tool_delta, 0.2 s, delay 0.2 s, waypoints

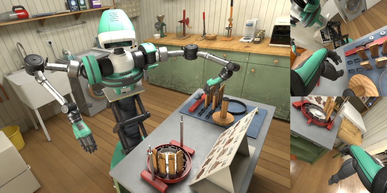R -372 672 697, 0 100 -1, 66 0 -75, 96, tips 15 -12 123, 21 105 125, 4 106 125, -12 107 122, -28 104 102. L 380 611 1009, 1 100 -3, 92 -2 -39, 24, tips 15 -28 124, 24 -66 125, 6 -66 125, -10 -41 66, -21 -39 59. Base. Camera 808, -5 50 86, 99 10 0

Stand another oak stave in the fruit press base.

R500500500500500500500t500500500i500501500m500500500r500500500l500500500 L547512499502501520499t500500500r500500500l500500500 B500500500
